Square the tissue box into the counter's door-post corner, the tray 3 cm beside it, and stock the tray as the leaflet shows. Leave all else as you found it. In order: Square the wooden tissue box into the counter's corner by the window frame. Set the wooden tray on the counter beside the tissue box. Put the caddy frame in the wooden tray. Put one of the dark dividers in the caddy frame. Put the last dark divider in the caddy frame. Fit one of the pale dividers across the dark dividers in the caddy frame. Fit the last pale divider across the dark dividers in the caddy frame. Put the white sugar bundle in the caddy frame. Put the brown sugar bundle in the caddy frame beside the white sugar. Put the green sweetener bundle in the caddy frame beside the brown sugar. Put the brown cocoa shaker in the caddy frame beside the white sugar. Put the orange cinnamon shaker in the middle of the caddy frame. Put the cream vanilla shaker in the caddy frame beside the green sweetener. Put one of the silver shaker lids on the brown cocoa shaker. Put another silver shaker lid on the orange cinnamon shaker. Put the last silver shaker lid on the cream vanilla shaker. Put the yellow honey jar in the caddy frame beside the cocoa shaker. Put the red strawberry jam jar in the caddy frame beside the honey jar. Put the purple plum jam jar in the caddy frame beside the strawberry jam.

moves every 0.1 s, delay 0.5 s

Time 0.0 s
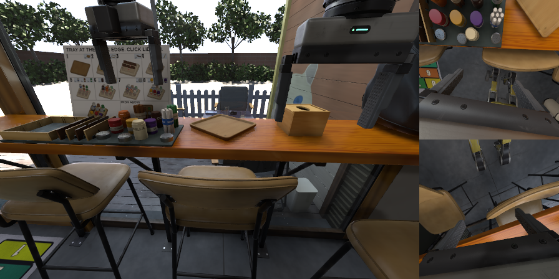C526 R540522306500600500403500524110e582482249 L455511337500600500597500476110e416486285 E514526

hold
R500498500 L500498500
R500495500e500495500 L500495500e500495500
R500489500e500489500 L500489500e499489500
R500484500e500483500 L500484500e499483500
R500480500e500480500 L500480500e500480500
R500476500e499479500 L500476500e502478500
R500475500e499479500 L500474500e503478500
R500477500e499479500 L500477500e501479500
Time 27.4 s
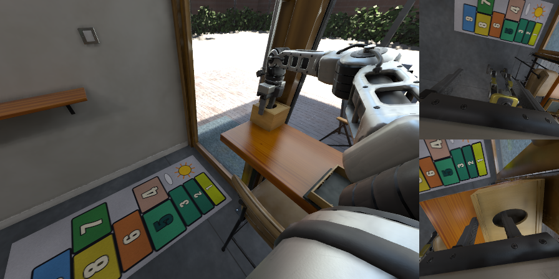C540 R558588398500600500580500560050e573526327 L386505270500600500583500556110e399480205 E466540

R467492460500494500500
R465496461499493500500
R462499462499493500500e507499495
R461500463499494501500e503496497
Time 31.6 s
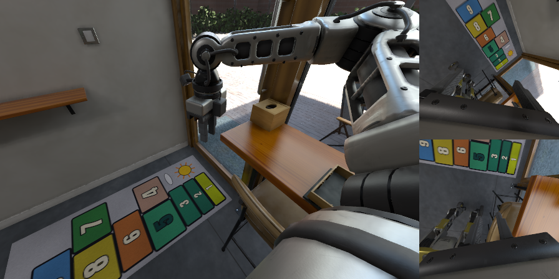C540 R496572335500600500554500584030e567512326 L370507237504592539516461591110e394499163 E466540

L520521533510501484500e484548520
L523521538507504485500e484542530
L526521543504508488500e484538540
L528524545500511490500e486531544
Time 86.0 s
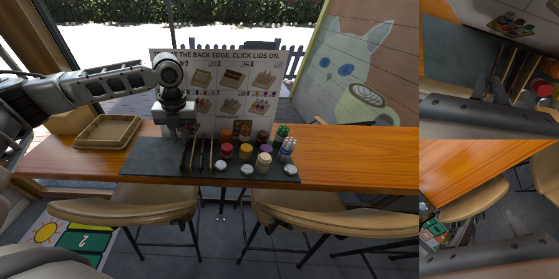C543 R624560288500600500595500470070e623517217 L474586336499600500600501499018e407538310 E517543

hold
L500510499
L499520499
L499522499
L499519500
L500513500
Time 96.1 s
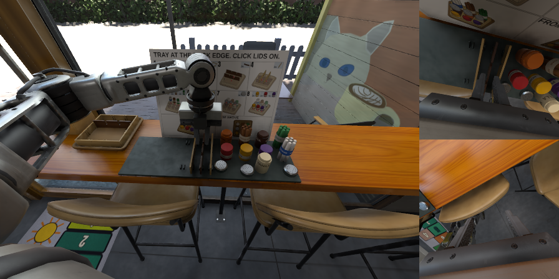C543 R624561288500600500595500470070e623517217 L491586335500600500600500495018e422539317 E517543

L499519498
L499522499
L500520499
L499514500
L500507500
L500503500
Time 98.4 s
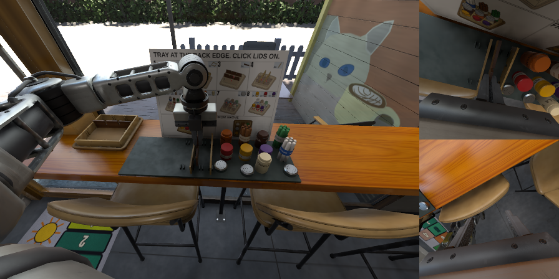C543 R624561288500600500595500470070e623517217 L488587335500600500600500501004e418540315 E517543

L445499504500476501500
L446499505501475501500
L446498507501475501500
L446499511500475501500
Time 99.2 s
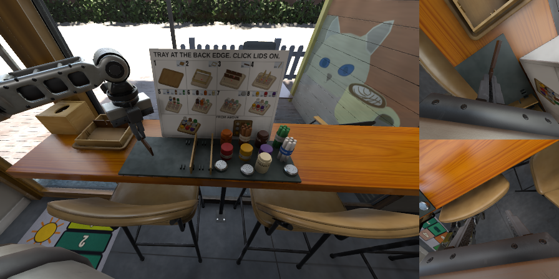C543 R624560288499600500595501470070e623517217 L439584338498600501573501569004e387536293 E517543

L457500529501477502500e504498508
L461501528501479502500
L471502521501485501500
L483504513501491500500
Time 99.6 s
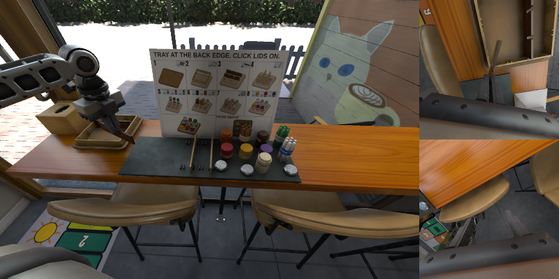C543 R624560288500600500595500470070e623517217 L417584346497600501542501591004e381535285 E517543

L493505507501496501500
L498504503
L500503501500500500500
hold
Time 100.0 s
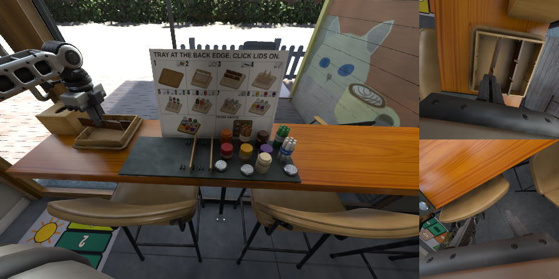C543 R624560288500600500595500470070e623517216 L398584357495600500510501599004e383535287 E517543

hold
hold
hold
hold
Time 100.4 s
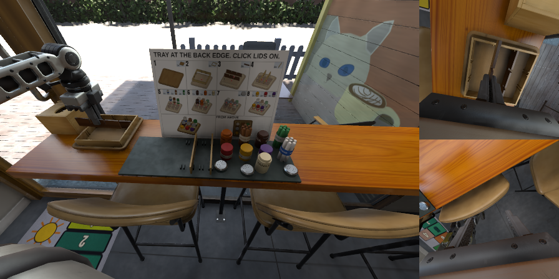C543 R624560288500600500595500470070e623517216 L395586360494600500505500600004e384535289 E517543

hold
L504502499
L507504499500499500500
L505505500
L502506500
L500507500
L500506500
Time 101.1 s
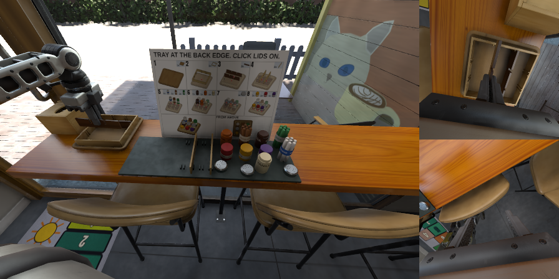C543 R624560288500600500595500470070e623517217 L395586360495600500505500600004e384536289 E517543

L501504500
L502502500
L502504500
L501508500
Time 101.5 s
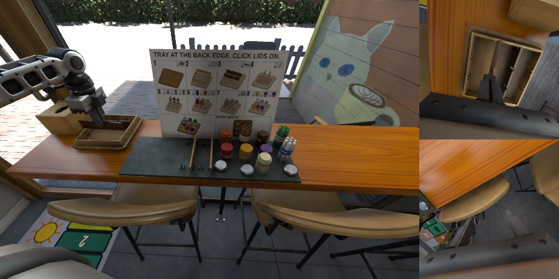C543 R624560288500600500595500470070e623517217 L397588360495600500504500600004e384536290 E517543

L499510500500500499500
L498510500500500497500
L498511500500500496500
L499511500500500497500
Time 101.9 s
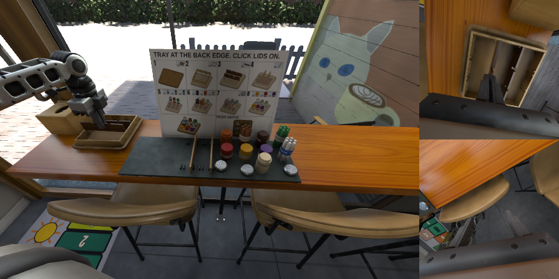C543 R624560288500600500595500470070e623517217 L398590360495600500504500600004e384536290 E517543

L500507500
L500503500500500499500
hold
hold
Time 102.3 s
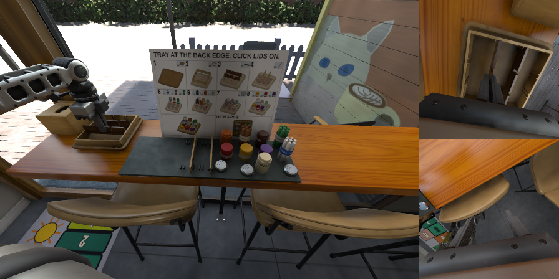C543 R624560288500600500595500470070e623517217 L398594360497600500504500600004e384537289 E517543

hold
hold
L500500500500500500514
hold
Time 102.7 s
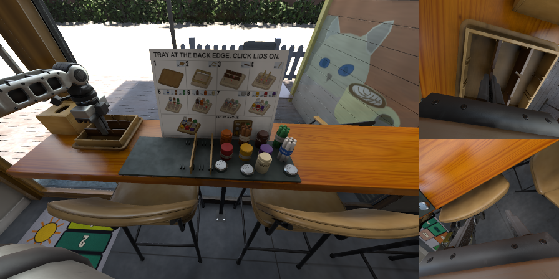C543 R624560288500600500595500470070e623517217 L397597360500600500504500600004e384538289 E517543

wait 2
L500495500
L500485500
L504477497500502500500
L511474492500506500500
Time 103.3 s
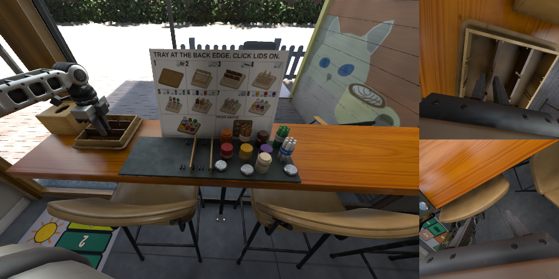C543 R624560288500600500595500470070e623517217 L397597360500600500504500600018e384538289 E517543

L519480486500511500500
L526490481500516500500
L530496478500519500500
L532498477499519500500
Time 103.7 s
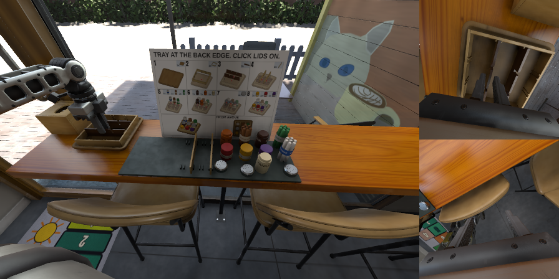C543 R624560288500600500595500470070e623517216 L398593360500600500504500600018e384537289 E517543

L532499478499519500500
L533499480500519500500
L534499482500519500500
L535499484499519499500e503498507
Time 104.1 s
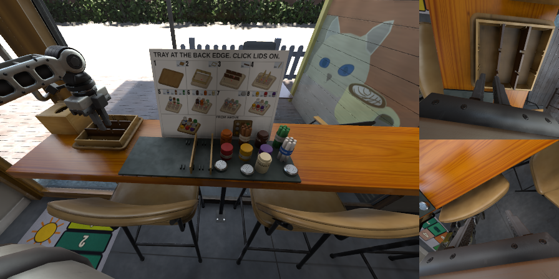C543 R624560288500600500595500470070e623517217 L407586353500600501523500597018e382536286 E517543

L540500486499521499500
L548500488500525500500
L553501491500527500500
L555501494500527500500
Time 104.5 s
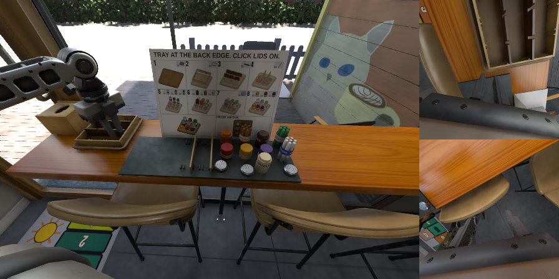C543 R624560288500600500595500470070e623517217 L421585344499600501550500587018e380535284 E517543

L555502496499526500500
L555502497499526500500e534502532
L555502498500526499500
L554501497500526499500
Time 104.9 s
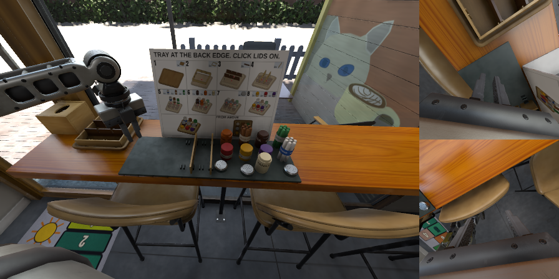C543 R624560288500600500595500470070e624517217 L440585338500600500576500565018e384536289 E517543

L546501497500523500500
L535501498500517500500
L523501499500511499500
L513501499500506499500
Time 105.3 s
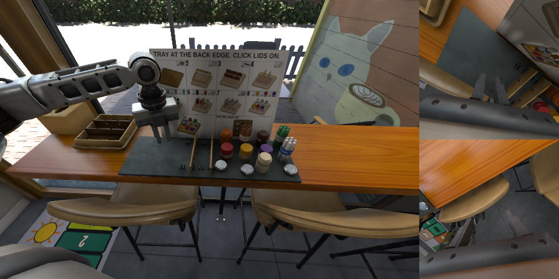C543 R624560288500600500595500470070e623517217 L460585336499600500594501535018e397538303 E517543

L506501499500503500500
hold
hold
hold
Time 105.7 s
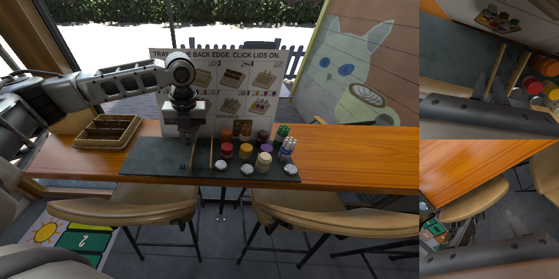C543 R624560288500600500595500470070e623517217 L481586335499600500600501500018e412539313 E517543

hold
hold
L499509500
L499519499
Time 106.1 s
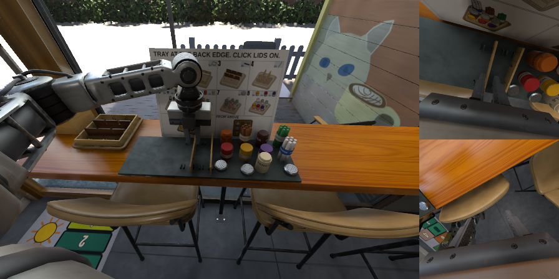C543 R624560288500600500595500470070e623517217 L484586335500600500600500496018e416539314 E517543

L499522499500501500500
L500519500
L499513500
L500508500
hold
L500501500
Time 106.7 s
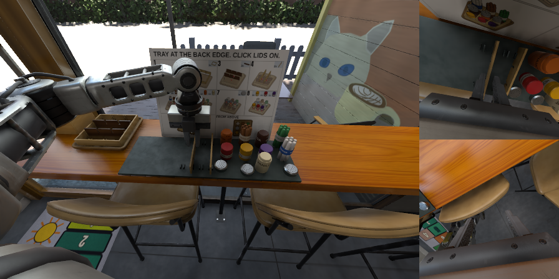C543 R624560288500600500595500470070e623517217 L484590335500600500600500496018e415541314 E517543

L500501500501500500482
hold
hold
hold
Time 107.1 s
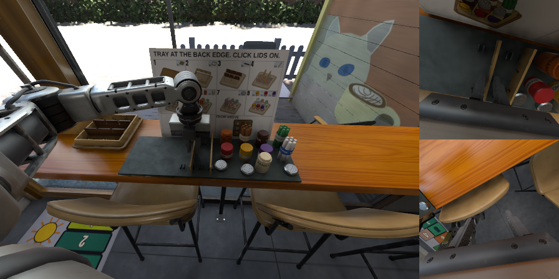C543 R624560288500600500595500470070e623517217 L483596335500600500600500495018e415543313 E517543

hold
hold
L500498500
L500489500
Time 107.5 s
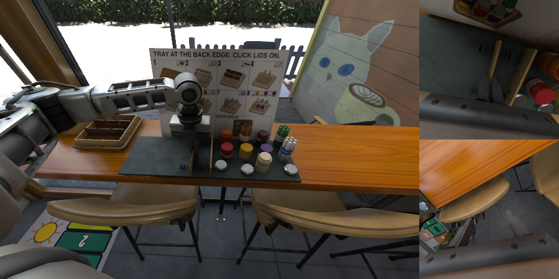C543 R624560288500600500595500470070e623517217 L484596335500600500600500495004e415544313 E517543

L498480500
L491474501
L482474501e484485494
L466482502
L452493503
L446498503500499500500
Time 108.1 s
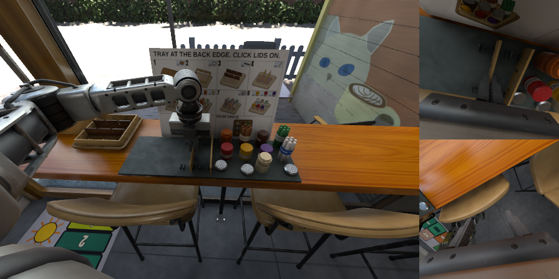C543 R624560288500600500595500470070e623517217 L483593335500600501600500495004e415543313 E517543

L445498504501499500500
L445498504501500500500
L446498504
L446498507
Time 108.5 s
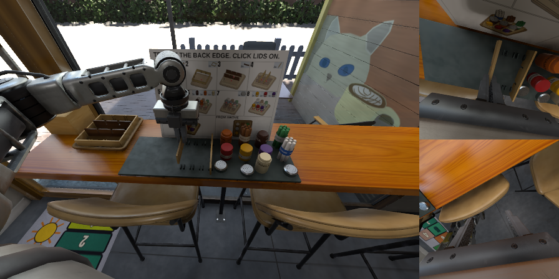C543 R624560288499600500595500470070e623517217 L472585336500600501600500495004e408538311 E517543

L446499511501500501500
L448499515
L450499520501499500500
L452500526501499500500
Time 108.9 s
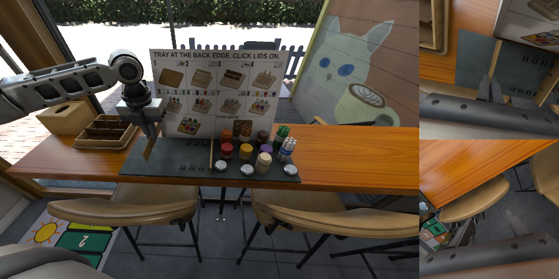C543 R624560288499600500595501470070e623517217 L449584337501600502600500495004e391537297 E517543

L454500530
L457500533501500501500
L459501535502500501500e507498513
L460501535
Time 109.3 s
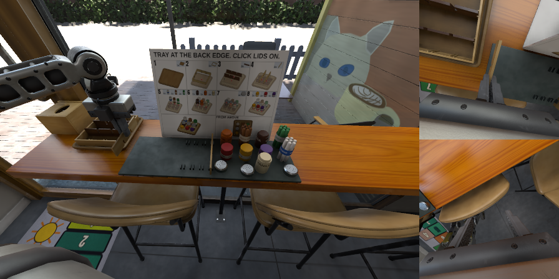C543 R624560288499600500595501470070e623517217 L426583343500600503600500495004e382535286 E517543

L463500532
L473502524
L484504516
L493504508
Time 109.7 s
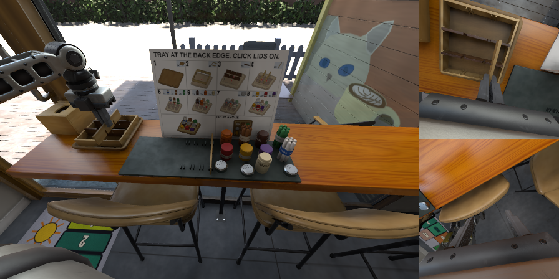C543 R624560288500600500595500470070e623517217 L408583354501600503600499496004e381535285 E517543

L498504503501500500500
hold
hold
hold
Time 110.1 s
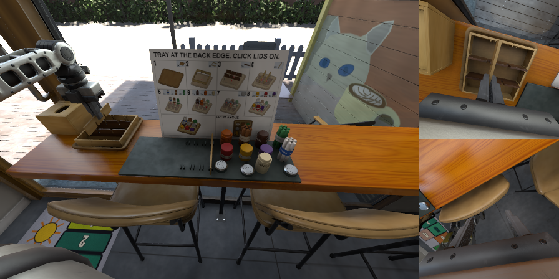C543 R624560288500600500595500470070e624517216 L393584366501600504600499496004e386535292 E517543

hold
hold
hold
hold
L500503496
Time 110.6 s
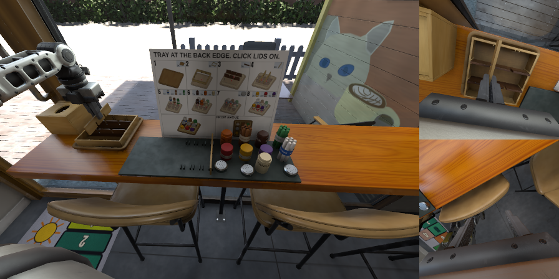C543 R624561288500600500595500470070e623517216 L391586369500600505600500496004e387536294 E517543

L500505493
L499506494
L500506498
L500506500
L500506500
L500504498
L500502498
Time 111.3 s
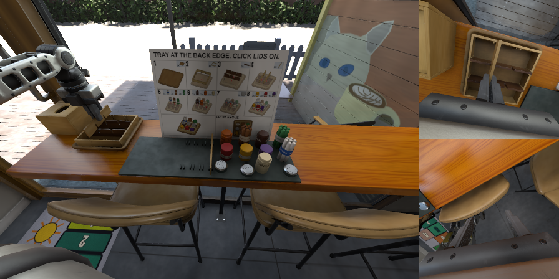C543 R624560288500600500595500470070e623517217 L391587367500600505600500496004e386536292 E517543

L500504499
L499508499
L499510500499500500500
L500510501497500500500
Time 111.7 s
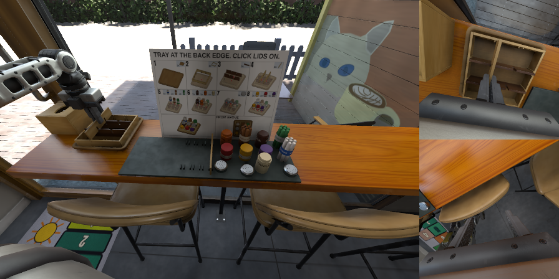C543 R624561288500600500595500470070e623517217 L391590366500600505600500496004e386537292 E517543

L501511501496500501500
L501511501497500501500
L500507501
hold
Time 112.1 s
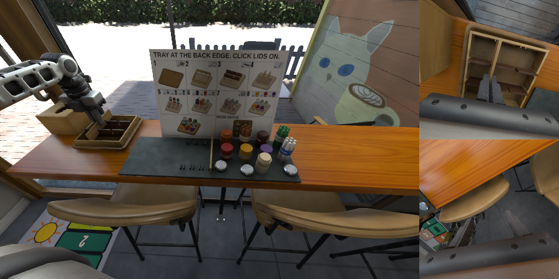C543 R624561288500600500595500470070e623517216 L391592366500600505600500496004e385537291 E517543

hold
L500500500500500500514
hold
hold
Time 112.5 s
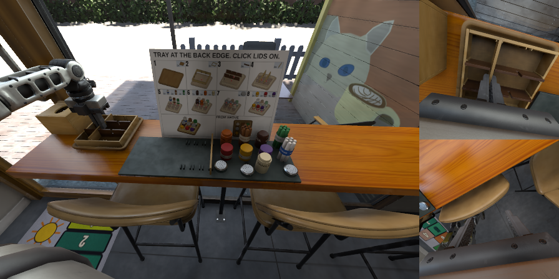C543 R624561288500600500595500470070e623517216 L391597366500600500600500496004e388539294 E517543

hold
L500499500
L500491500
L501481499
L509475493
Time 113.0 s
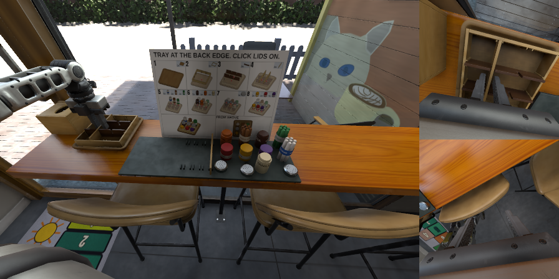C543 R624561288500600500595500470070e623517217 L391597366500600500600500496018e388539294 E517543

L519475485
L530483477
L538493470
L541498467
L543499467
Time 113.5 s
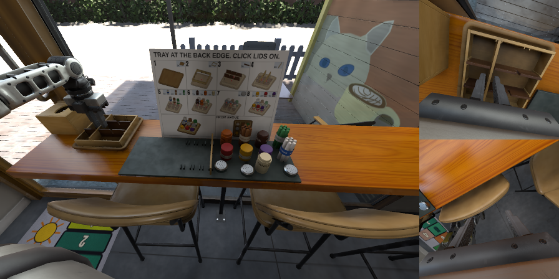C543 R624561288500600500595500470070e623517216 L391593366500600500600500496018e388538294 E517543

L545499469499500499500
L547499473e500497502
L549500478
L551500482
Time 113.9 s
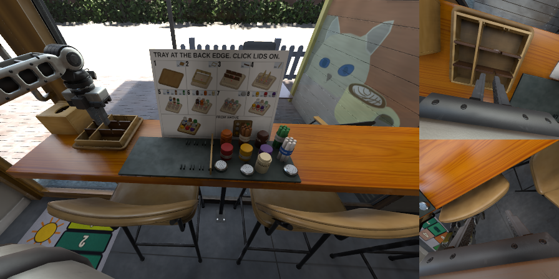C543 R624561288500600500595500470070e623517217 L403586357499600501600501496018e383536288 E517543

L552501486
L553501491
L553501494
L553501496e529503530
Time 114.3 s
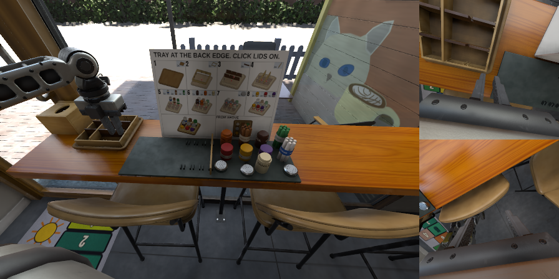C543 R624560288500600500595500470070e623517217 L419585345499600501600501496018e381535285 E517543

L553502497e535502531
L554501498e537503529
L554502498e540503527
L553501498
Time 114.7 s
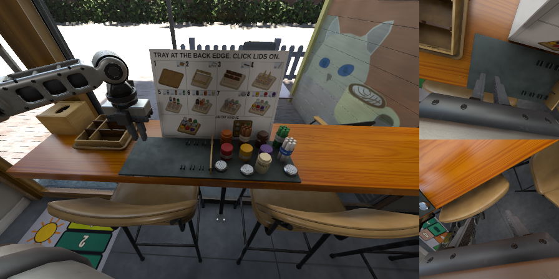C543 R624561288500600500595500470070e624517217 L444585338500600501600500496018e388537294 E517543

L552501497
L550501497
L540501498
L529501499
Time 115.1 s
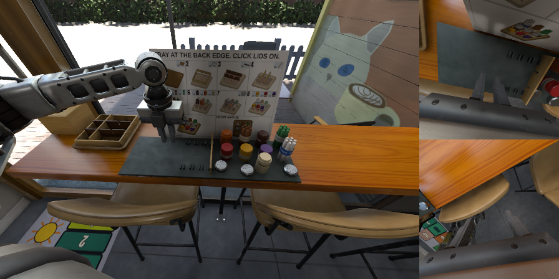C543 R624561288500600500595500470070e623517216 L467586336500600500600500496018e402538307 E517543

L517500499
L509500499
L504500500
hold
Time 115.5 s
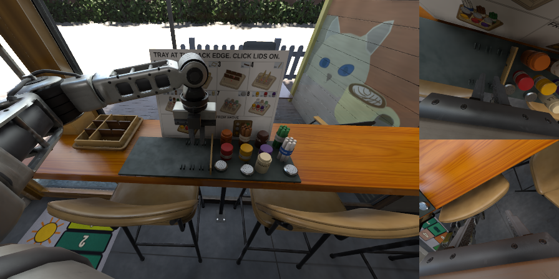C543 R624561288500600500595500470070e623517217 L490586335500600500600500496018e421540316 E517543

hold
hold
hold
L499510499500501500500
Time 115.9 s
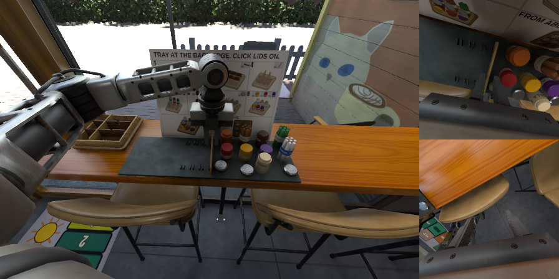C543 R624561288500600500595500470070e623517217 L498586335500600500600500496018e429540318 E517543

L498519498
L498522499
L500519500
L500513500
L500508500e499499500
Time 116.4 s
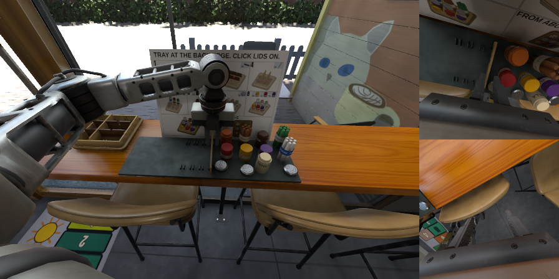C543 R624561288500600500595500470070e623517217 L499587335500600500600500496018e429540319 E517543

Le499499500
L500501500
hold
hold
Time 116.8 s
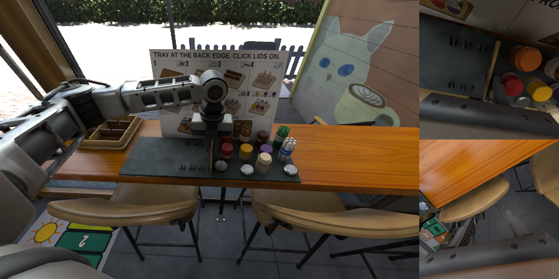C543 R624561288500600500595500470070e623517216 L499595334500600500600500495018e429544318 E517543

L500500500500500500482
hold
hold
hold
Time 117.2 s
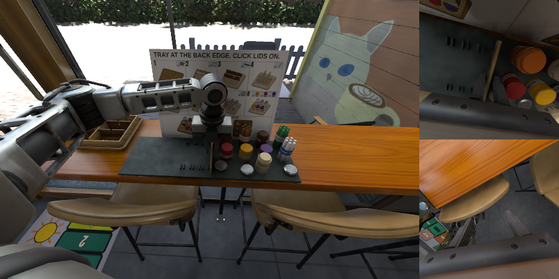C543 R624560288500600500595500470070e623517217 L499597334500600500600500495018e428544318 E517543

hold
hold
L500498500
L500489500
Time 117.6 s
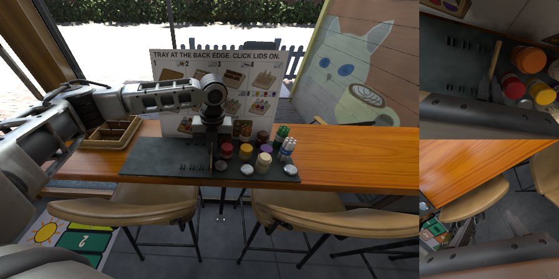C543 R624560288500600500595500470070e623517217 L499597334500600500600500495004e428544318 E517543

L498479500
L490474500
L479474501
L463483503
L450493504500500500500e455494484
L444498504e452495479
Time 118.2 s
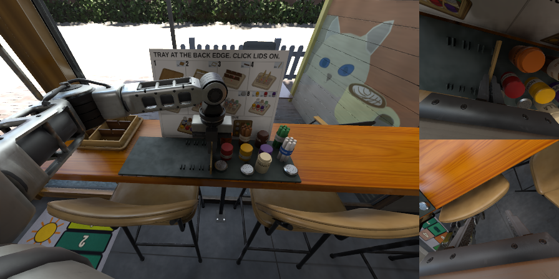C543 R624560288500600500595500470070e623517216 L499595334500600500600500495004e428544318 E517543

L444498503501500500500e454496475
L444499503e456495472
L443499503
L443498504501500501500
